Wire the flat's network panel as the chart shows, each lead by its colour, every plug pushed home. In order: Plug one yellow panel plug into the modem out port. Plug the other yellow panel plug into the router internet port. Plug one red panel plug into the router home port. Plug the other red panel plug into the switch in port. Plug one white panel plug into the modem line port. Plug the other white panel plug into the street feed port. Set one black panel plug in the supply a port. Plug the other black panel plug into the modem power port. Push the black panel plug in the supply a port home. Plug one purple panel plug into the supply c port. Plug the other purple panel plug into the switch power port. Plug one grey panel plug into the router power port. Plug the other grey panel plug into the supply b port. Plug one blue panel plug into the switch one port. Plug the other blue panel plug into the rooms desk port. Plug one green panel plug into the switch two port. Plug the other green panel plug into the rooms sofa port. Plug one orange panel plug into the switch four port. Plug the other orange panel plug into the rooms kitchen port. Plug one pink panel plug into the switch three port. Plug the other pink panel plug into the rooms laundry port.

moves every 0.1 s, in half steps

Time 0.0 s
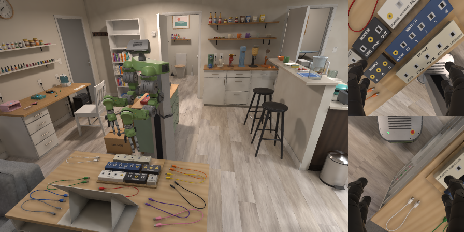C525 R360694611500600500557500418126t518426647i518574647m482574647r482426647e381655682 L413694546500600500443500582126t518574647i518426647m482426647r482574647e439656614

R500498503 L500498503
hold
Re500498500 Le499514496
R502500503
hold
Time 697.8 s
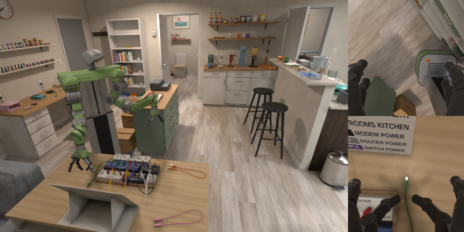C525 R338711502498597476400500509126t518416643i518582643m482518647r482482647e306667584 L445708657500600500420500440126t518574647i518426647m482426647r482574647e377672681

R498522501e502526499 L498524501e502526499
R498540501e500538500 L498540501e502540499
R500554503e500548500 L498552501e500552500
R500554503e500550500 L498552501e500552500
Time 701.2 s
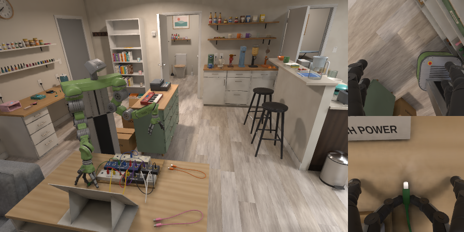C525 R339743503494595470402500519126t518416643i518582643m482512646r482488646e306694589 L445728657500600500420500440126t518574647i518426647m482426647r482574647e377693680

R485486503500498497500
R471474504502496496500
R455476503502492496500
R447494501502490499500
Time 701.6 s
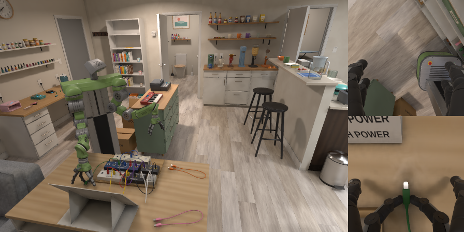C525 R332740504497596471401502515126t518416643i518582643m482512646r482488646e303694590 L445728657500600500420500440126t518574647i518426647m482426647r482574647e377693680

R450514496498488501500
R465524493498486504500
R481520494498490504500
hold
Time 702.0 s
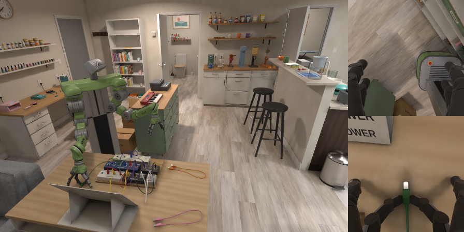C525 R326743502498595470400500507126t518416643i518582643m482512646r482488646e299696592 L445728657500600500420500440126t518574647i518426647m482426647r482574647e377693680

hold
hold
Rt500501500m500504499r500495499
Rt500500499m500514499r500486499
Rm500512497r500488497
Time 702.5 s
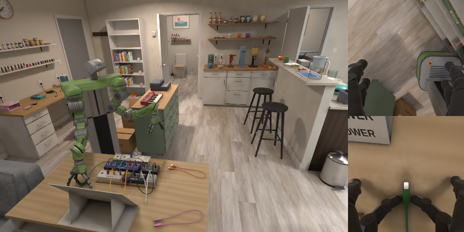C525 R326744502498595470400500507126t518417642i518582643m482518644r482482644e299696592 L445728657500600500420500440126t518574647i518426647m482426647r482574647e377693680

Rm500513497r500486498
Rm500517499r500483499
Rm500509503r500491503
Rm500502504r500498504
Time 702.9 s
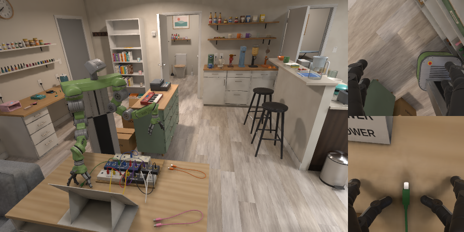C525 R326744502498595470400500507126t518417642i518582643m482534644r482467644e299697592 L445728657500600500420500440126t518574647i518426647m482426647r482574647e377693680

Rt500500501m500496503r500504504
Rt500501501m500493503r500507504
Rm500492503r500509503
Rm500498500r500510501
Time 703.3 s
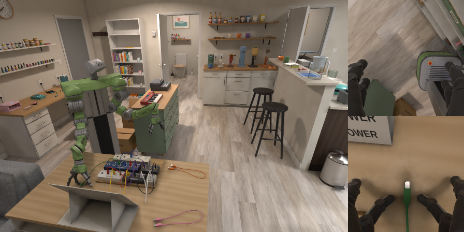C525 R327743502498595470400501507126t518418643i518582643m482527648r482471649e299696592 L445728657500600500420500439126t518574647i518426647m482426647r482574647e377693680

Rm500501499r500509498
R496506501m500503498r500507496
R495488503497500502500r500499496
R497468507491498501500m500503500r500492496
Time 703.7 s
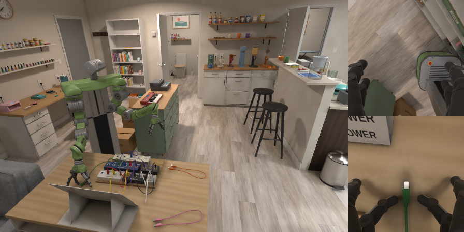C525 R326742502498595468400500507126t518418643i518582643m482529646r482476645e299696592 L445728657500600500420500440126t518574647i518426647m482426647r482574647e377693680

R499450516475496503500r500493500
R500444527456494504500m500501500r500496502
R501452543440494506500
R501462553432496504500e451562634 Le502498499
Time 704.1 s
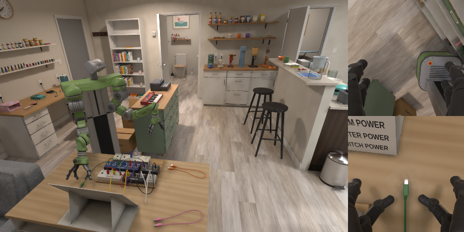C525 R326731508497580440400499504126t518418643i518582643m482530646r482470646e295702607 L445728657500600500420500440126t518574647i518426647m482426647r482574647e377693680

R502470558431498503500
R503476552436502504500
R505484541447506501500
R504496529457506501500
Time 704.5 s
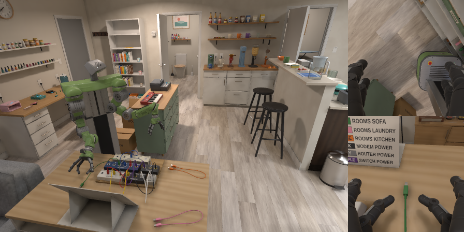C525 R327726516495549413400500506126t518418643i518582643m482530646r482470646e284710628 L445728657500600500420500440126t518574647i518426647m482426647r482574647e377693680

R504508519473504500500
R503516510486502500500
R501514504
R500506503
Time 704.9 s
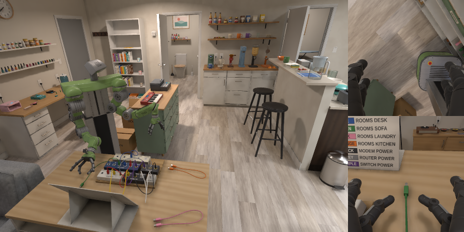C525 R327728518493541409400500508126t518418643i518582643m482530646r482471646e280713632 L445728657500600500420500440126t518574647i518426647m482426647r482574647e377693680

hold
hold
Rt500502501m500491500r500510500
Rt500500499m500488501r500512501
Rt500500499m500490500r500510500
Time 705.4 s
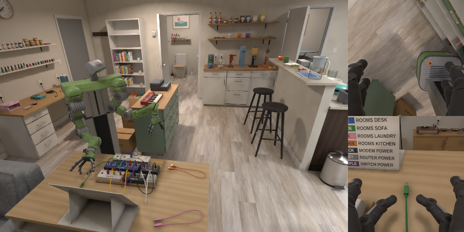C525 R327728518493541409400500508126t518419643i518582643m482524647r482477647e280713632 L445728657500600500420500440126t518574647i518426647m482426647r482574647e377693680

hold
Rt500499500
Rm500499500
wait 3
R499510488500502500500t500499500
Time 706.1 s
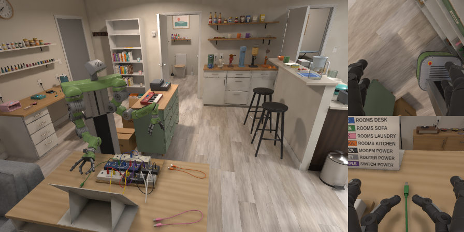C525 R327728518493541409400500508126t518417642i518582643m482518647r482482647e280713632 L445728657500600500420500440126t518574647i518426647m482426647r482574647e377693680

R497520475500504500500
R495532459500506500500
R496538454500506500500
R498542467
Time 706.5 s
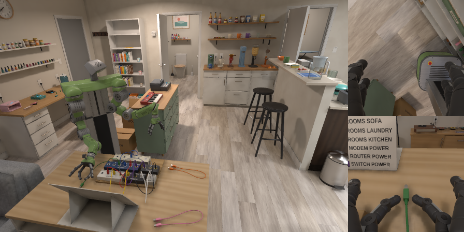C525 R327736510489541409401500512126t518416642i518582643m482518647r482482647e285715627 L445728657500600500420500440126t518574647i518426647m482426647r482574647e377693680

R497540485
R496534498t500501500
R498522501
R500512503
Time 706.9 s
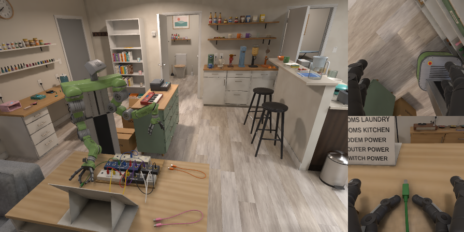C525 R327742509489541409401500512126t518417643i518582643m482518647r482482646e285716626 L445728657500600500420500440126t518574647i518426647m482426647r482574647e377693680

hold
hold
Rm500501500r500510500
Rm500484497r500518497
Rm500481496r500519496
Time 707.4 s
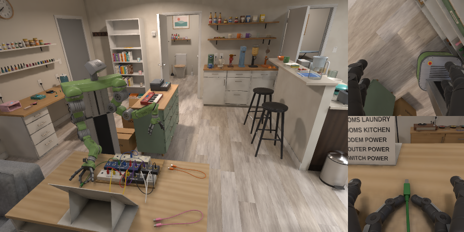C525 R327742509490541409401500511126t518417642i518582643m482513646r482493646e286716626 L445728657500600500420500440126t518574647i518426647m482426647r482574647e377693680

Rr500520493
Rt500499500r500520491
Rr500521488
Rr500519488
Rr500517489
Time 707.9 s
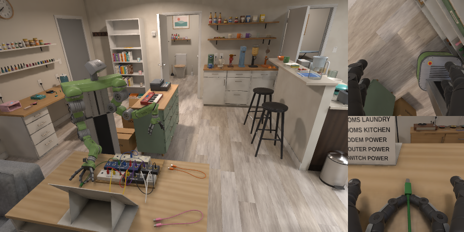C525 R327742509490541409401500511126t518416642i518582643m482513647r482495646e285716626 L445728657500600500420500440126t518574647i518426647m482426647r482574647e377693680

Rr500515490
hold
Rr500514491
hold
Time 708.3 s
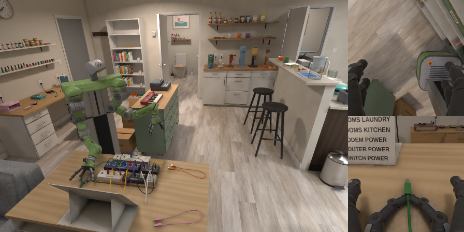C525 R327742509490541409401500511126t518416642i518582643m482512647r482494645e285716626 L445728657500600500420500440126t518574647i518426647m482426647r482574647e377693680

Rm500490496r500509493
Rm500482490r500513491
Rr500515490
Rm500483491
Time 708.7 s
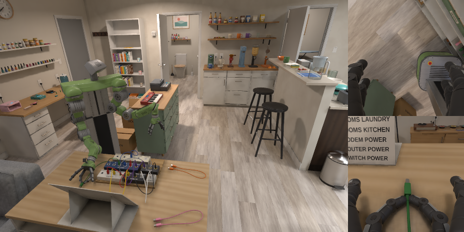C525 R327742509489541409401500511126t518416642i518582643m482511646r482494644e285716626 L445728657500600500420500440126t518574647i518426647m482426647r482574647e377693680

Rm500484492
hold
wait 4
R498484501
R498464501
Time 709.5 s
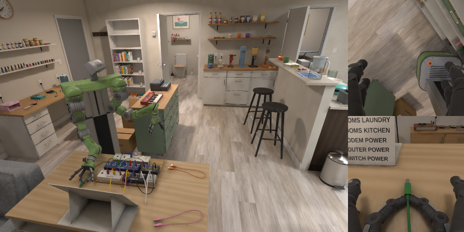C525 R327740509490541409401500511126t518416642i518582643m482512646r482494643e285716626 L445728657500600500420500440126t518574647i518426647m482426647r482574647e377693680

R501436502499502498500
R501416502
R506394501
R510380503
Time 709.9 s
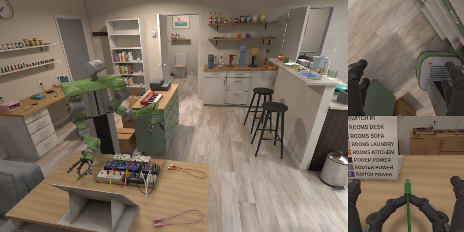C525 R328722509489541409401500512126t518416642i518582643m482512646r482494643e287713625 L445728657500600500420500440126t518574647i518426647m482426647r482574647e377693680

R515374504
R521374505502498503500
R531376505508490511500
R542378507514480520500
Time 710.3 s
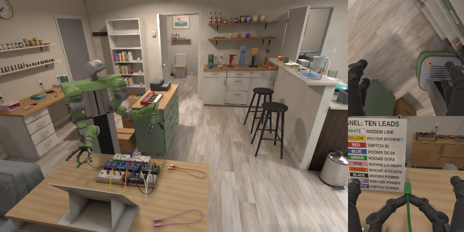C525 R333697510491544410400495507126t518416642i518582643m482512646r482494643e293707618 L445728657500600500420500440126t518574647i518426647m482426647r482574647e377693680

R553384509517472527500
R565392512519466530500
R580406519520460535500
R591422524520454538500e565434453
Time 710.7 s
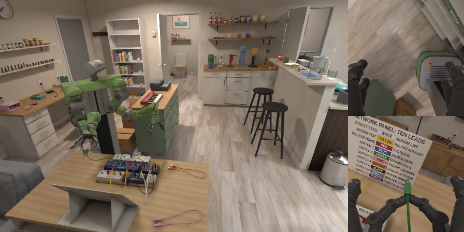C525 R349676513502554416406472480126t518416642i518582643m482512646r482494643e305695607 L445728657500600500420500440126t518574647i518426647m482426647r482574647e377693680

R598442531516452540500e565442461
R602458535515450541500
R605478540515450541500
R605490543512450541500
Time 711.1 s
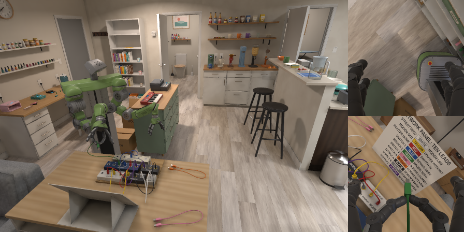C525 R370669521511565425430451447126t518416642i518582643m482512646r482494643e318684601 L445728657500600500420500440126t518574647i518426647m482426647r482574647e377692680

R604500546509448540500
R602508550508448539500
R596516552506448540500
R593520554506448540500
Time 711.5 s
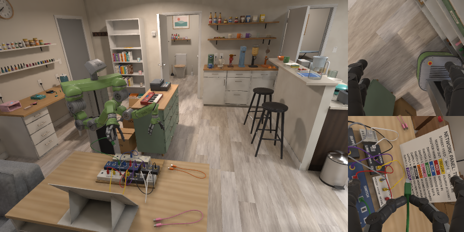C525 R391672531517573434471439426126t518416642i518582643m482512646r482494643e328676601 L445728657500600500420500440126t518574647i518426647m482426647r482574647e377692681

R588526555505448541500
R586528554504448539500
R578532555504448539500
R573532554504450539500
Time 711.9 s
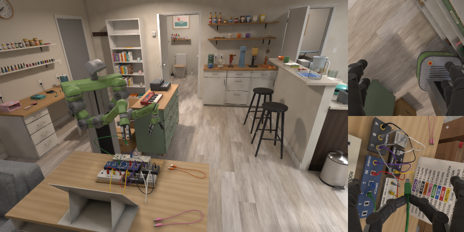C525 R409678543517580442518440422126t518416642i518582643m482512646r482494643e337671603 L445728657500600500420500440126t518574647i518426647m482426647r482574647e377692681

R564534552502450540500
R562536552504448539500
R555538549505448541500
R548538547505448541500
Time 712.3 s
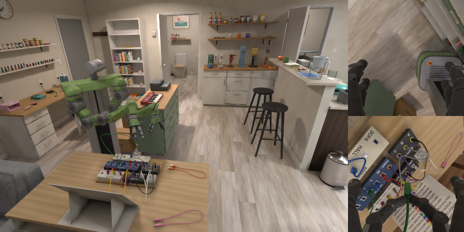C525 R422686553511585449560453435126t518416642i518582643m482512646r482494643e346666606 L445728657500600500420500440126t518574647i518426647m482426647r482574647e377692681

R541540544505448541500
R535542542505448538500
R528542536505448538500
R523546533506448540500e533492506
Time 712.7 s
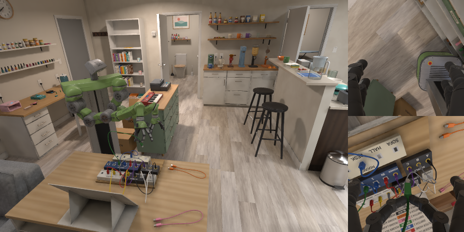C525 R429696562504589455590477463126t518416642i518582643m482512646r482494643e354662608 L445728657500600500420500440126t518574647i518426647m482426647r482574647e377692681

R517548527506448540500e532496504
R511556522507452537500e527500503
R506570515506468525500e517518500 Le502498499
R501582509504484512500e506536501
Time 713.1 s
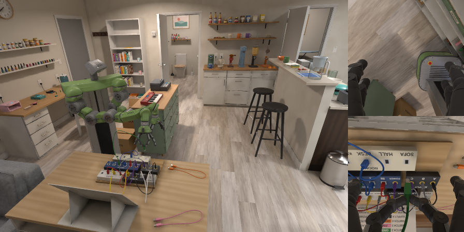C525 R432709566495591459599501489126t518416642i518582643m482512646r482494643e360663608 L445728657500600500420500440126t518574647i518426647m482426647r482574647e377692681

R498578504
R497566502
R497550500
R497534500
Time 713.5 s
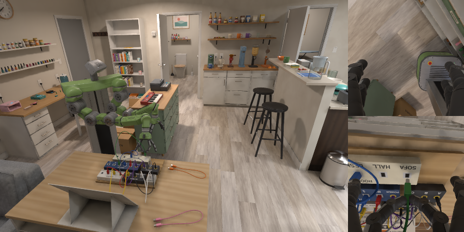C525 R432722566495591459600501491126t518416642i518582643m482512646r482494643e359670609 L445728657500600500420500440126t518574647i518426647m482426647r482574647e377692681

R497518500
hold
hold
hold
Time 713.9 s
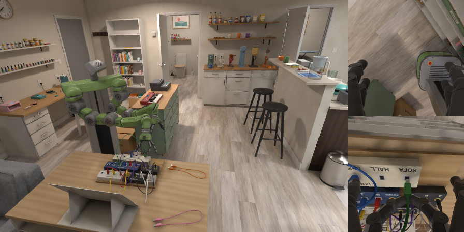C525 R432724566495591459600501490126t518416642i518582643m482512646r482494643e359671609 L445728657500600500420500440126t518574647i518426647m482426647r482574647e377692681

hold
hold
hold
hold
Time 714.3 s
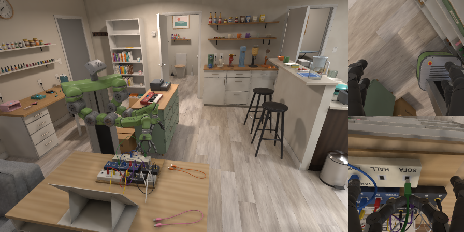C525 R432724566495591459600501490126t518416642i518582643m482512646r482494643e359671609 L445728657500600500420500440126t518574647i518426647m482426647r482574647e377692681

hold
hold
hold
hold
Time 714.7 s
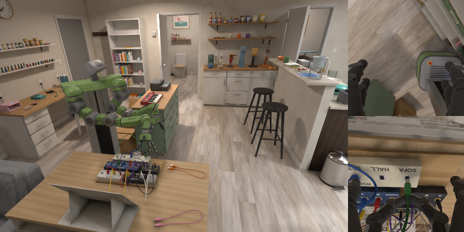C525 R432724566495591459600501490126t518416642i518582643m482512646r482494643e359671609 L445728657500600500420500440126t518574647i518426647m482426647r482574647e377692681

R496500501500494500500
R493500500500490497500
R493502500500488497500
R494502499499488498500
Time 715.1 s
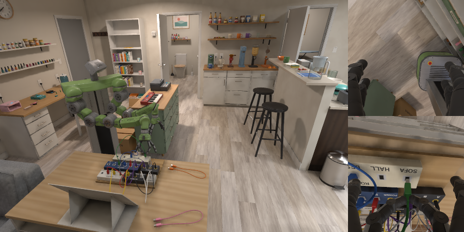C525 R431724566499591459600500497126t518416642i518582643m482512646r482494643e357674609 L445728657500600500420500440126t518574647i518426647m482426647r482574647e377692681

R496504501500492500500
R497504500
R498506501
R497506500
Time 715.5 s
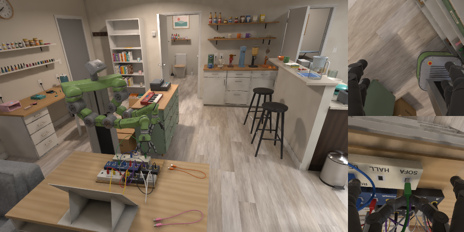C525 R431726566500591459600500500126t518416642i518582643m482512646r482494643e356675609 L445728657500600500420500440126t518574647i518426647m482426647r482574647e377692681

R497506502
R496506501
R497508502
R497510500
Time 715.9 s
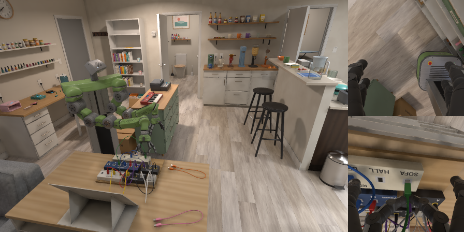C525 R431727566500591459600499500126t518416642i518582643m482512646r482494643e356676609 L445728657500600500420500440126t518574647i518426647m482426647r482574647e377692681

R498510501
hold
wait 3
R496506501
R496510501
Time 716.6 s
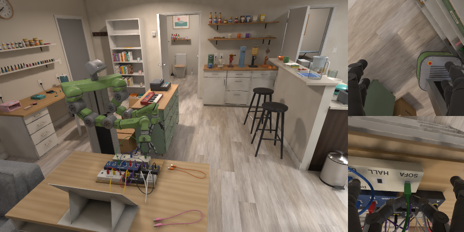C525 R431727566500591459600499500126t518416642i518582643m482512646r482494643e356676609 L445728657500600500420500440126t518574647i518426647m482426647r482574647e377692681

R497516500
R497518500
R496520501
R496524501
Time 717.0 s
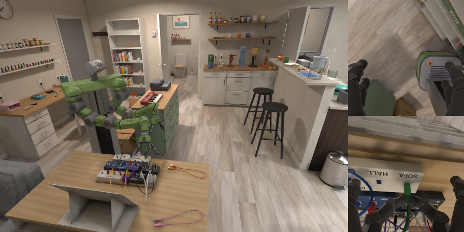C525 R431728566501591458600499499126t518416642i518582643m482512645r482493643e356677609 L445728657500600500420500440126t518574647i518426647m482426647r482574647e377692680

R496526501
R496530501
R494532499
R494530502
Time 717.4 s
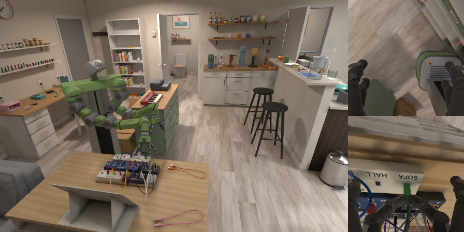C525 R432729566501590457600498499126t518416642i518582643m482511645r482493642e356677609 L445728657500600500420500440126t518574647i518426647m482426647r482574647e377692680

R494530502
hold
hold
R494524502
R494516502
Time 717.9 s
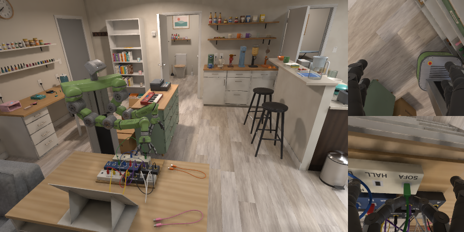C525 R431729566501590457600498499126t518416642i518582643m482511644r482492642e356677609 L445728657500600500420500440126t518574647i518426647m482426647r482574647e377692680

R494510502
R494504502
hold
R495504503
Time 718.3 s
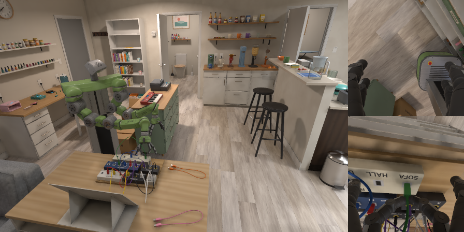C525 R431729566500591458600499499126t518416642i518582643m482511645r482493643e356677609 L445728657500600500420500439126t518574647i518426647m482426647r482574647e377692681

hold
R497504502
hold
Rt500502501m500504500r500496500
Rt500500499m500513500r500484501
Rm500514499r500485500
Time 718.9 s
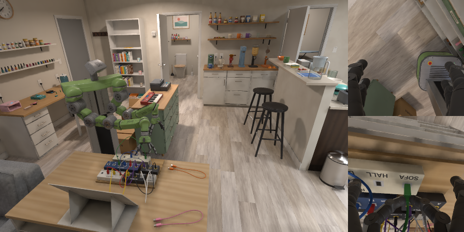C525 R431730566500591459600500500126t518417643i518582643m482515645r482489643e356677609 L445728657500600500420500440126t518574647i518426647m482426647r482574647e377692681

Rt500499499m500515498r500485500
Rm500502501r500497502
Rm500495503r500502503
Rm500492503r500505503
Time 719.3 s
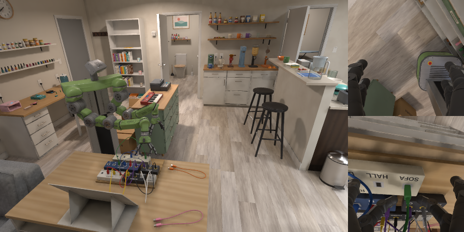C525 R431730566500591459600500500126t518416642i518582643m482524645r482478645e356677609 L445728657500600500420500440126t518574647i518426647m482426647r482574647e377692681

hold
Rt500501501
Rm500498500
Rr500501500
hold
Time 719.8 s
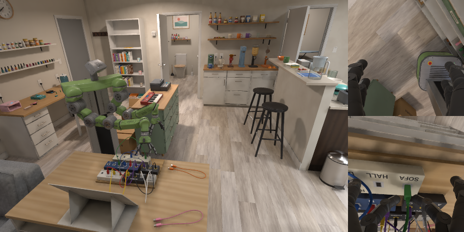C525 R431730566500591459600500500126t518417643i518582643m482518647r482482646e356677609 L445728657500600500420500440126t518574647i518426647m482426647r482574647e377692681

hold
R496482508
R497464517
R497442527t500499500
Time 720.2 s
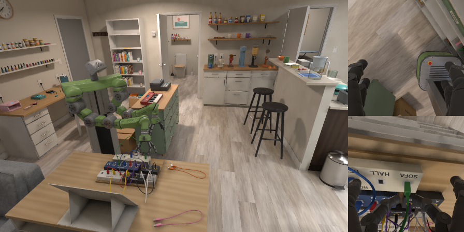C525 R431725568500591459600499500126t518417643i518582643m482518647r482482646e356676610 L445728657500600500420500440126t518574647i518426647m482426647r482574647e377692681

R497426534
R496410540
R496404542
R496412540
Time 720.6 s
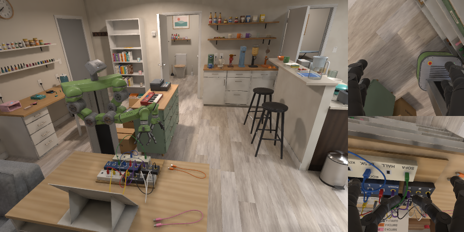C525 R431707576501591459600499500126t518416643i518582643m482518647r482482646e356669613 L445728657500600500420500440126t518574647i518426647m482426647r482574647e377692681

R499428533t500501500
R498458518
hold
R496500501
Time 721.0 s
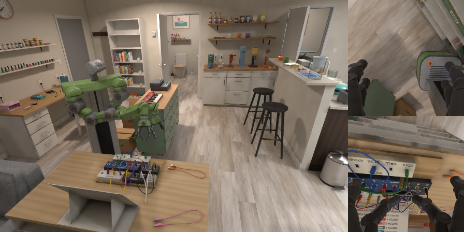C525 R431700579500591459600500500126t518417643i518582643m482518647r482482646e357663615 L445728657500600500420500440126t518574647i518426647m482426647r482574647e377692681

hold
hold
Rt500499500
R497490500e502496499 L498490501e502494499
R497474500e504484499 L497474500e502480499
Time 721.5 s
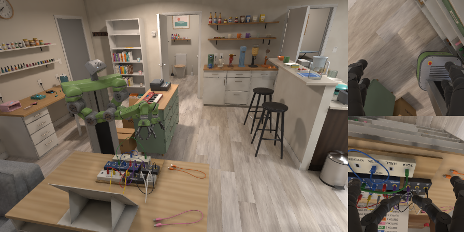C525 R431699579500591459600500500126t518416643i518582643m482518647r482482646e357662615 L445727657500600500420500440126t518574647i518426647m482426647r482574647e377692681

R497456500e504466499 L497456500e504464499
R496452501e503456500 L496452501e502458499
R497454502t500501500e502454499 L497454502e502456499
R497454502e502454499 L497454500e502456499
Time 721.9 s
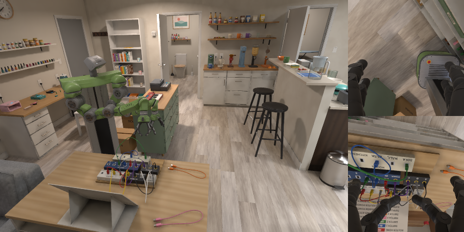C525 R431690579500591459600500500126t518417643i518582643m482518647r482482646e357655615 L445718657500600500420500439126t518574647i518426647m482426647r482574647e377684680

R498454501e502454499 L497454500e502456499
R497456500e502456499 L497456500e502456499
R496458501e502456499 L497458500e502458499
R496464501e500462500 L498464501e502464499
